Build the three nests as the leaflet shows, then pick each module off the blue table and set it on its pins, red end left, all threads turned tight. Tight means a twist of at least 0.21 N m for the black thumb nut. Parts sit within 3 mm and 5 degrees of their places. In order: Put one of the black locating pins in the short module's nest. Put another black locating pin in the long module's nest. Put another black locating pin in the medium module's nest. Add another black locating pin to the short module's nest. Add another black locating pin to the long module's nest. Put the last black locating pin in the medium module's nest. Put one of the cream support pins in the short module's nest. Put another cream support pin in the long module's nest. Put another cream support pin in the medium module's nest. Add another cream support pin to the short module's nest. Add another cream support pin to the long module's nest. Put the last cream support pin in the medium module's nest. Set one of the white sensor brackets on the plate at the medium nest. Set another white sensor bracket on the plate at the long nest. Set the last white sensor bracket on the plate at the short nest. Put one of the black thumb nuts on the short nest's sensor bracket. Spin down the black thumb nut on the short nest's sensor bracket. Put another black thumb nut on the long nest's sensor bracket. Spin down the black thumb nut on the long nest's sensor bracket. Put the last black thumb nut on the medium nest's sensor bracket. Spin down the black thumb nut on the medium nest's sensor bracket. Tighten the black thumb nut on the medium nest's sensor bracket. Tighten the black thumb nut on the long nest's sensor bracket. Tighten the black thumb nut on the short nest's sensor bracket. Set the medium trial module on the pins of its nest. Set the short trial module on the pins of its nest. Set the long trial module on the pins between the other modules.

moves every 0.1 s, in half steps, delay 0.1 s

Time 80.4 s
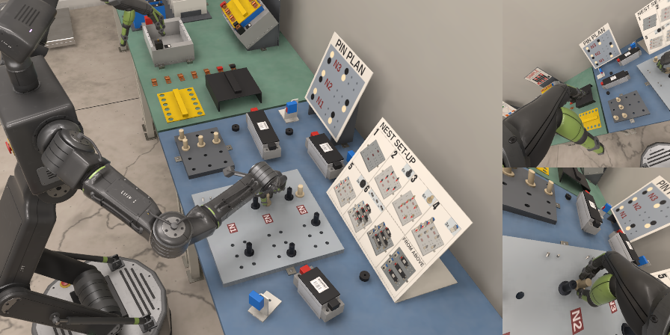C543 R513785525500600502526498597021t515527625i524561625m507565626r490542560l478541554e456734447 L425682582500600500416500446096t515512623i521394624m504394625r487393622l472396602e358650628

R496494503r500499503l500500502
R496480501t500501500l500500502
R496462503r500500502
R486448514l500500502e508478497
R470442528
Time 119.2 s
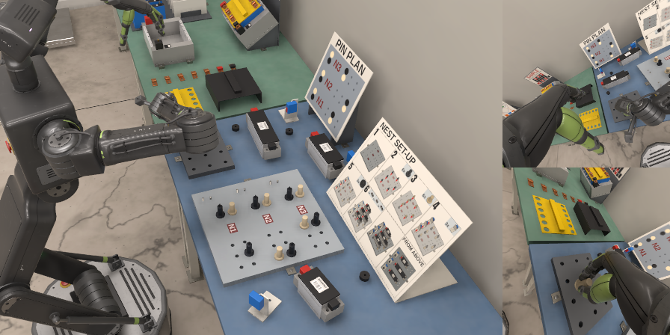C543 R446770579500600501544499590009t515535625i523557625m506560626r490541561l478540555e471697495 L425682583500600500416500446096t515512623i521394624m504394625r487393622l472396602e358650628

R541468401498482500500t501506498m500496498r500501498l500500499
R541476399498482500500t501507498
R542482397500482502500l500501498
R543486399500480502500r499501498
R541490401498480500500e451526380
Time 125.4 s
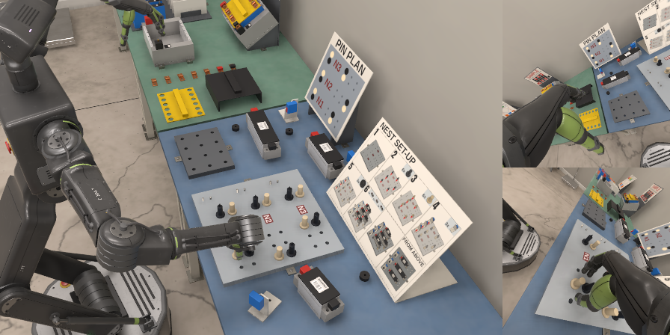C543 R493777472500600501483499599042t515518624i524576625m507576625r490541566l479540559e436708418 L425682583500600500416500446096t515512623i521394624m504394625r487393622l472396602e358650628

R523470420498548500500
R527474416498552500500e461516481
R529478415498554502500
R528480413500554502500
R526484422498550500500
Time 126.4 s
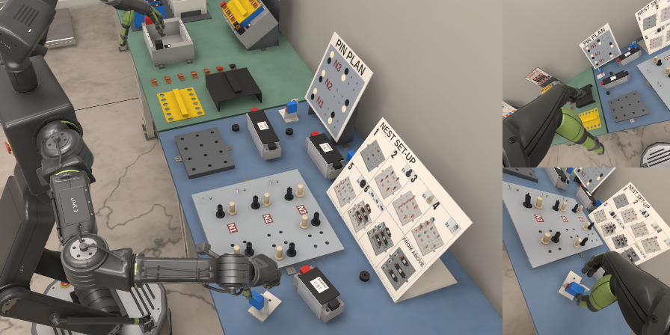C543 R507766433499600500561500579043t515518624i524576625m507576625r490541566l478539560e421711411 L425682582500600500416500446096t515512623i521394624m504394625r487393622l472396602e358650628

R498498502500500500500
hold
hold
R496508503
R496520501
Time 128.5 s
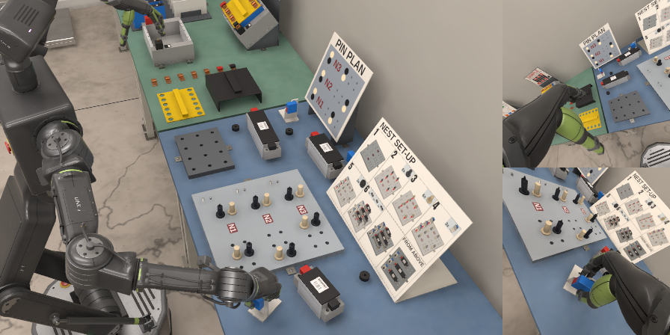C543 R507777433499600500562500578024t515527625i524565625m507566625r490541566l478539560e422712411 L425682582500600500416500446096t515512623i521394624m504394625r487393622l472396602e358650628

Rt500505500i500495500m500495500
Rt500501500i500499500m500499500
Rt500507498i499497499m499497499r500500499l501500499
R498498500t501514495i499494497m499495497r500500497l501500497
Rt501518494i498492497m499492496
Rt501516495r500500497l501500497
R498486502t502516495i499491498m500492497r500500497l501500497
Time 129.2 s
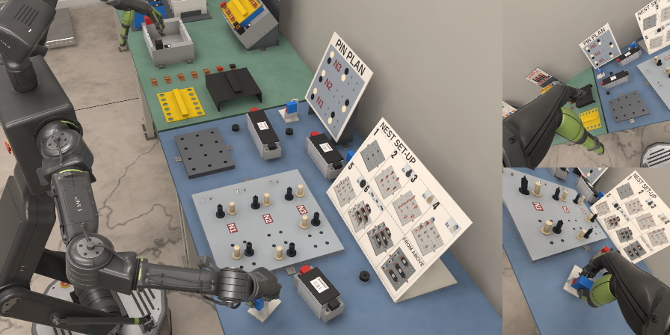C543 R507777433499600500562500578017t515530624i524562625m506562625r490541564l479539558e422712412 L425682582500600500416500446096t515512623i521394624m504394625r487393622l472396602e358650628

R498470502
R499454506500498500500r500500497l500500498
R500440514500492500500t501516495l500500498
R500438532500478500500i498491497r500501497l500501498
R504444560500462500500
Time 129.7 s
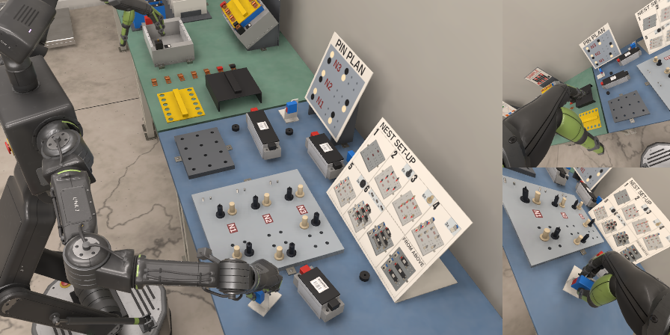C543 R507769434499600500560500580017t515530624i524562626m506562625r490540560l479539554e421711411 L425682582500600500416500446096t515512623i521394624m504394625r487393622l472396602e358650628

R506454576500450500500
R505462582500444500500r499501498l500501499
R499472583500444500500
R497476581502444500500
R493478580502444500500t502516495r500501499l500501499
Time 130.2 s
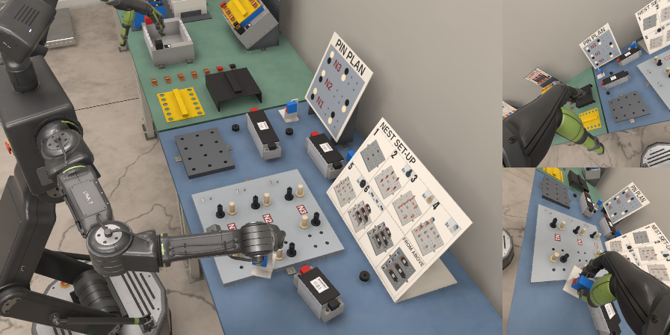C543 R509758454499600500518500598017t515530624i524562625m506562625r490542557l479541552e434708418 L425682583500600500416500446096t515512623i521394624m504394625r487393622l472396602e358650628

R489482578500444500500
R487484579500444500500
R485486579500444500500
R480488575500444498500e545482548
R478488574502444500500e546480552
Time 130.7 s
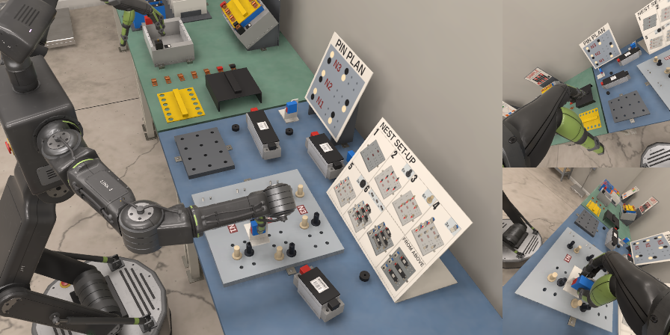C543 R506754475499600500465500594017t515530624i524562625m506562625r490542556l478542551e449704429 L425682582500600500416500446096t515512623i521394624m504394625r487393622l472396602e358650628

R476490574500444500500
R472494573500444500500
R467494571500446500500
R465496569500446500500
R463498570500444500500
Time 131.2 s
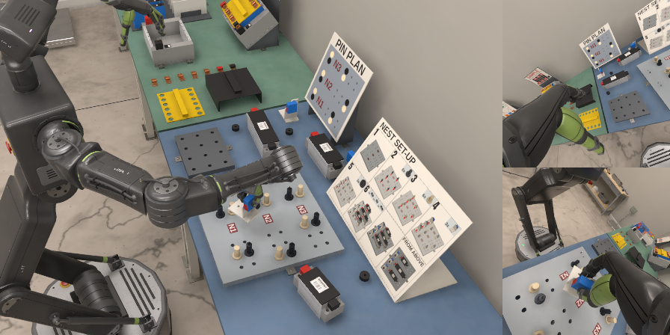C543 R500753495499600500422499563017t515530624i524562625m506562625r490542556l478542551e460700443 L425682583500600500416500446096t515512623i521394624m504394625r487393622l472396602e358650628

R462500572500444500500e529486563
R457502569500444500500
R455504567500444500500
R451510567502444500500
R449514566500444500500
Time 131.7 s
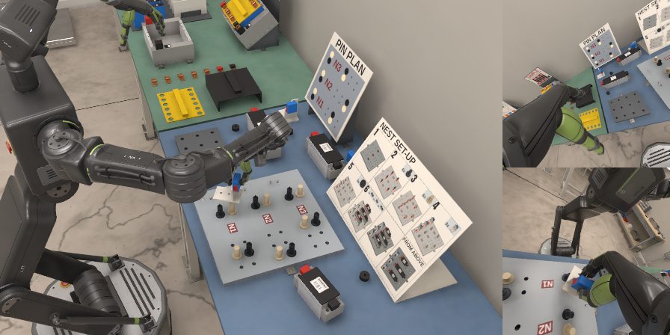C543 R489755514499600500401499514017t515530624i524562625m506562625r490542556l478542551e467698459 L425682583500600500416500446096t515512623i521394624m504394625r487393622l472396602e358650628

R448522560500448500500e514502561
R451532553500452500500e512504561
R461538540500466500500
R479536521500482500500
R491524507
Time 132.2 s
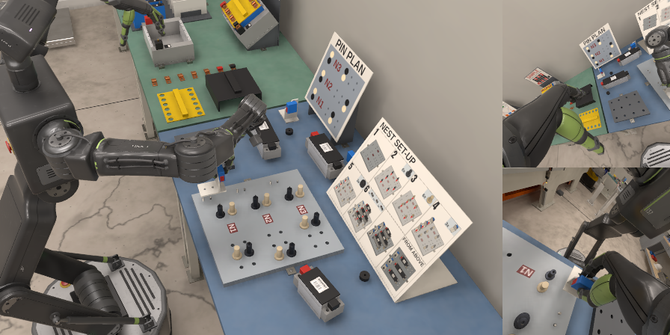C543 R477763529499600500405499469017t515530624i524562625m506562625r490542556l478542551e471700474 L425682583500600500416500446096t515512623i521394624m504394625r487393622l472396602e358650628

R498508500
R498500498
hold
hold
R496506501498500500500
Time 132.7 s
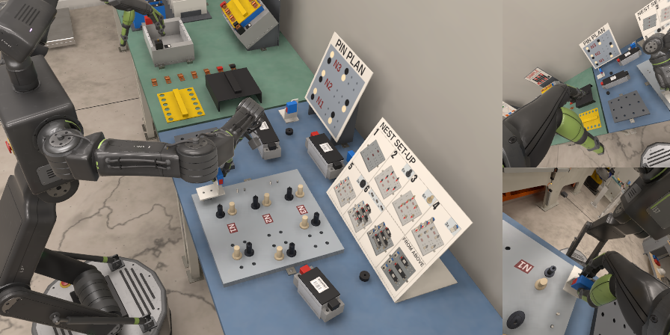C543 R476766530499600500406499466017t515530624i524562625m506562625r490542556l478542551e471702476 L425682582500600500416500446096t515512623i521394624m504394625r487393622l472396602e358650628

R494514499494500503500
R494512499
R498504498
R498504498
R498506500
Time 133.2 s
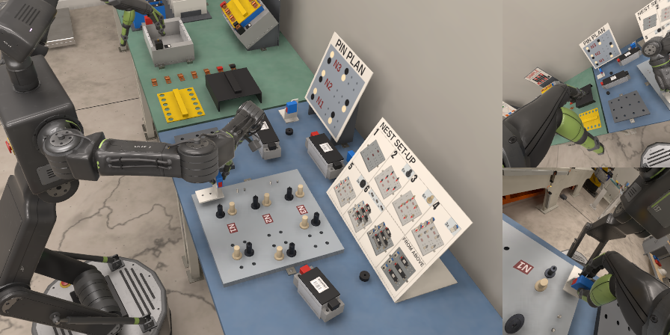C543 R476769530497600498406497466017t515530624i524562625m506562625r490542556l478542551e471703477 L425682583500600500416500446096t515512623i521394624m504394625r487393622l472396602e358650628

R496508501
R496508501
R498508500
R498508500
R498508500
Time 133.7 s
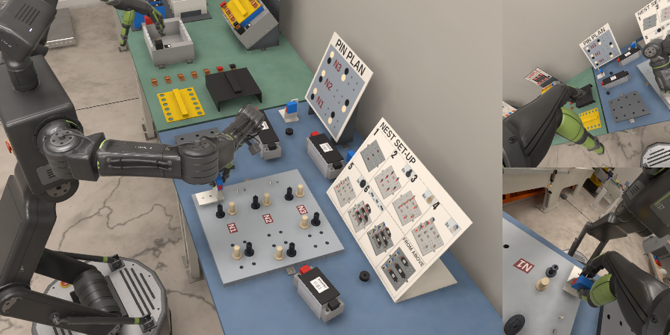C543 R476772530497600498406497466017t515530624i524562625m506562625r490542556l478542551e471705477 L425682582500600500416500446096t515512623i521394624m504394625r487393622l472396602e358650628

R498506500
R496502501
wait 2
Rt501512497i499493498m500494498
Rt500504499i500498499m500498499
R498498500t500499500i500501500m500501500
Rt500497500i500503500m500503500
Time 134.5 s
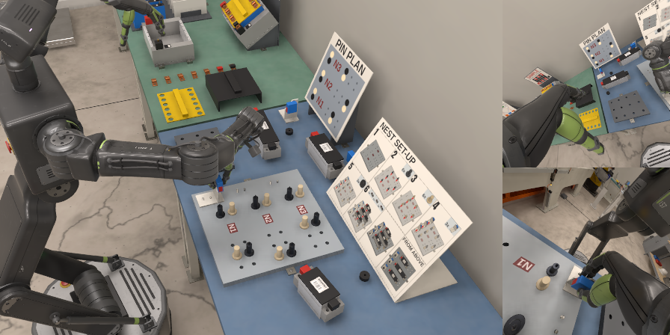C543 R476774530497600498406497466018t515529624i524562625m507563625r490542556l478542551e471706478 L425682582500600500416500446096t515512623i521394624m504394625r487393622l472396602e358650628

Rt500495500i500505500m500505500
Rt500492500i500509500m500508500r500500503l500498504
Rt500495500i500507500m500506500r500499504l500499503
Rt500498500i500503500r500498507l501498506
Rr500500504l501499504
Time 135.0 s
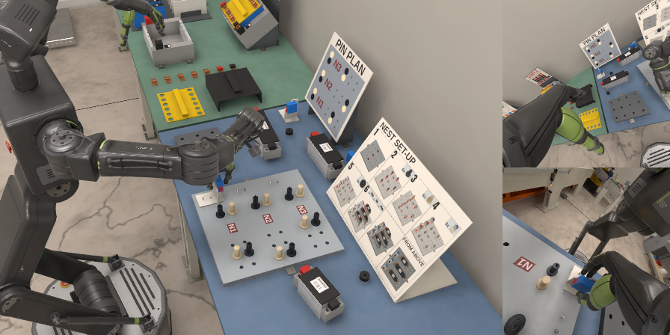C543 R476774530497600498406497466035t515522624i524572625m507571625r490542559l478540554e471706478 L425682583500600500416500446096t515512623i521394624m504394625r487393622l472396602e358650628

Rr500500503l500500503 Lr500502500
Rr500500502l500500502 Li501500500m501500500r500520501l501508504
Rr500500502 Li502500500r501551487l503537506
Rr500500502 Li502500500m502500500r502562457l507561486
Rl501500501 Lr502541448l506552460
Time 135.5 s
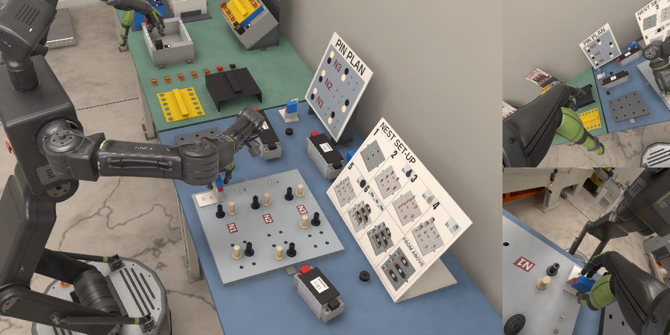C543 R476774530497600498406497466034t515522624i524571625m507571625r490541564l478539559e471706478 L425682582500600500416500446096t515512623i522395624m505394625r488433616l474422609e358650628

Rr500499501 Ll504525456
Rr500499501 Ll500503475
Ll501500492
R496494501 Lt500495501i500507501m500506500r500500497l501500495
R496478501e500488502 Lt500488501i500515501m500512500r500500497
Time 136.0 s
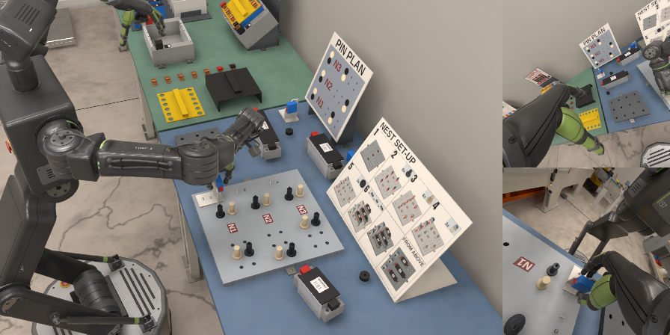C543 R476774530497600498406497466034t515522624i524571625m507571625r490540566l479539559e471706478 L425682582500600500416500446096t515512623i523395624m506394625r490460569l479461563e358650628

R498462498500504500500e500478498 Lt500487501i501514501m500512500l500500497
R503458494500520500500 Lt500487500i501511500m500512500
R507458489500540500500 Lt500488500i500511500m500512500
R512462486500554500500 Lt500487500i500511500m500512500
R514468482500560500500 Lt500487500i500511500m500512500
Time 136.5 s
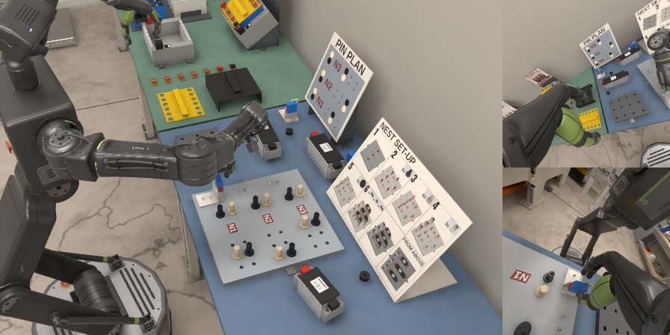C543 R477764528497600498401497486034t515522624i524571625m507571625r490540566l479539560e471702473 L425682583500600500416500446062t515492624i524416626m506414625r490460566l479461560e358650628

R514472482502564500500e486490441 Lt500489500i500510500m500512500
R514474484502564500500e482486440 Lt500492500i500506500m500505500
R514474484500564500500 Lt500498500i500504500m500505500
R512474484500564500500 Lt500498500
R512476482500564498500 Lt500496499i500504499m500504499r500500499
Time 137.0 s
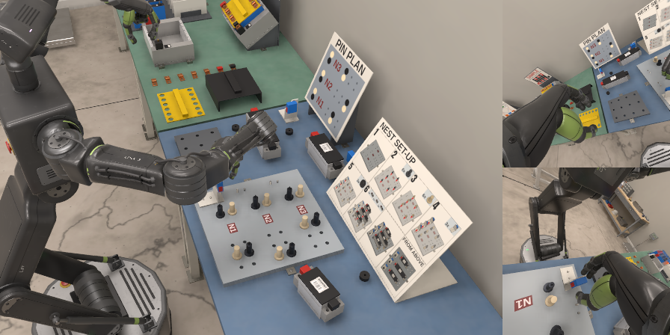C543 R482757524497600500411497545034t515522624i524571625m507571625r490540566l479539560e466699457 L425682582500600500416500446037t515479624i524428626m506427625r490460566l479461560e358650628

R512476482500564498500 Lt500498500i500500499m500501500r500499500
R514478484500562500500 Li500499500
R514476484500564500500
R512478484500564500500e465498448
R512478484500562498500e465500452
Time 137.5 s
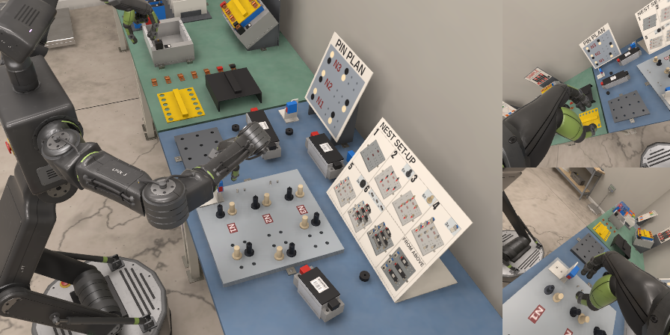C543 R486751519498600501453498588034t515522624i524571625m507571625r490540566l479539560e458700441 L425682582500600500416500446034t515477624i524428625m506428625r490459566l479461560e358650628

R512478484500564498500e463504455
R512478484500564500500
R512478484500564500500
R514478484500564500500
R514478484500564500500
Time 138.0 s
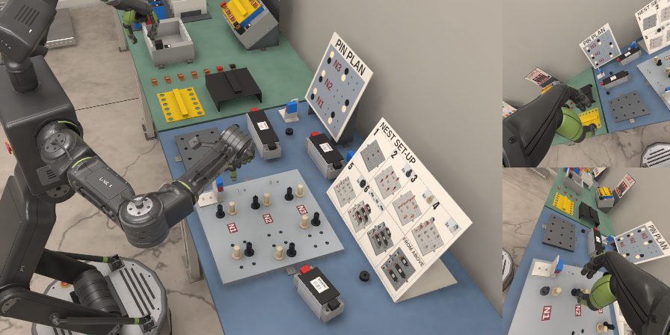C543 R490746514499600501512499599034t515522624i524571625m507571625r490540566l479539560e448701429 L425682582500600500416500446034t515477624i524428625m506428625r490459566l479461560e358650628

R512478484498564500500
R512480484498564500500
R512480484498564500500
R512480484498564502500
R512480484500562502500
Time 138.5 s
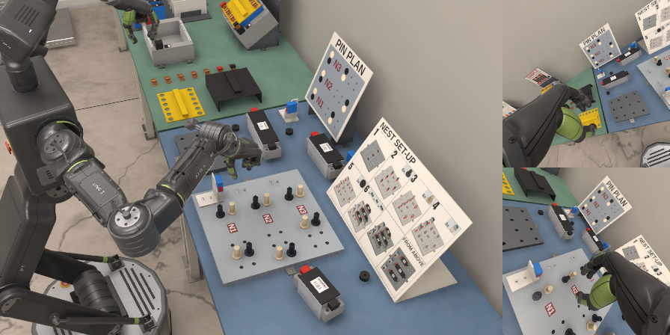C543 R495741509499600500567500574034t515522624i524571625m507571625r490540566l479539560e444703424 L425682582500600500416500446034t515477624i524428625m506428625r490459566l479461560e358650628

R512480486500560500500
R510482486498556500500
R509484491498542500500
R503490495498528500500e507482509
R500494498500514500500e505488507
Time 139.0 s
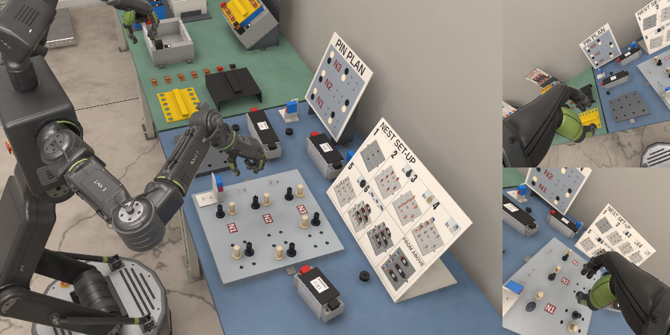C543 R499737506499600500594501534034t515522624i524571625m507571625r490540566l479539560e446701427 L425682582500600500416500446034t515477624i524428625m506428625r490459566l479461560e358650628

hold
hold
hold
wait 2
R496498501 L494496503
hold
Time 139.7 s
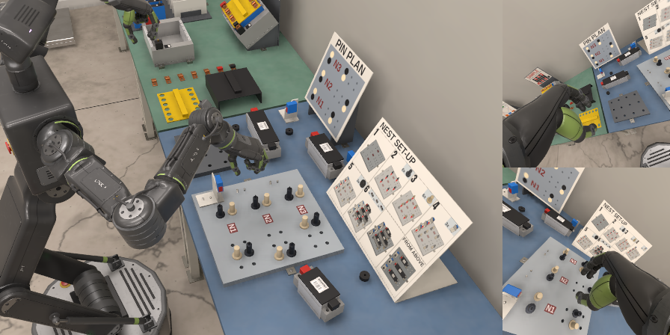C543 R499737506499600500595501531034t515522624i524571625m507571625r490540566l479539560e446700427 L425682582500600500416500446034t515477624i524428625m506428625r490459566l479461560e358650628

L494498501
R496498501
hold
hold
B505496498
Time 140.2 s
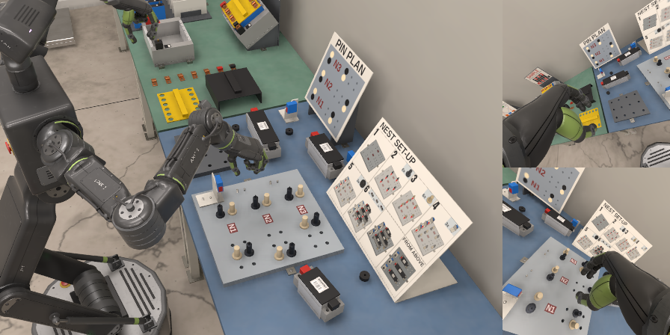C543 R499737505499600501595501531034t515522624i524571625m507571625r490540566l479539560e446700427 L425682583500600500416500446034t515477624i524428625m506428625r490459566l479461560e358650628

B512489493
B521481488
B529474484
B536468481
B541463478
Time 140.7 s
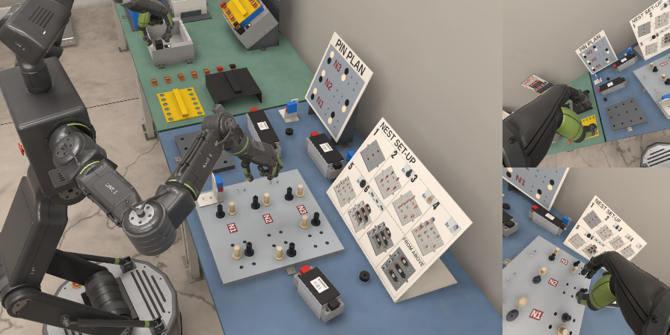C543 R511736498499600500596501527034t515522624i524571625m507571625r490540566l479539560e454700422 L440681578500600500414501449034t515477624i524428625m506428625r490459566l479461560e372650626

B545459475
B546458474
B548456473
B548456473
B545459474
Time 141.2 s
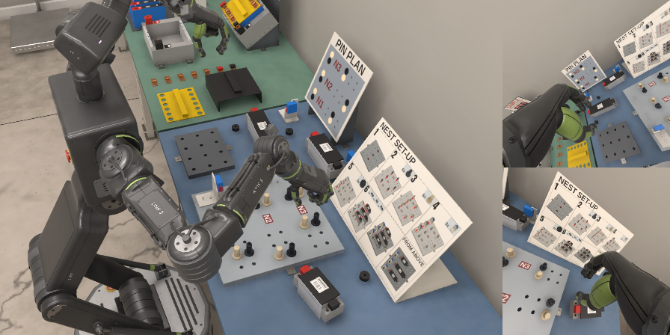C543 R541737476499600501598501518034t515522624i524571625m507571625r490540566l479539560e476700407 L479682562500600500409500458034t515477624i524428625m506428625r490459566l479461560e414650618

B541463477
B536468480
B530473484
B522480488
B514488492
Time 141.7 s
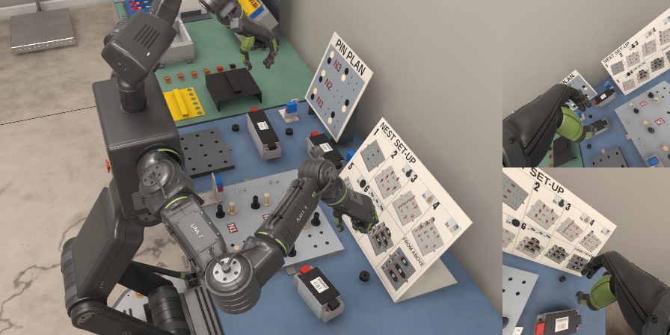C543 R564737456499600501599501510034t515522624i524571625m507571625r490540566l479539560e494700392 L508682547500600500406500465034t515477624i524428625m506428625r490459566l479461560e450650607

B506495496
hold
hold
hold
hold
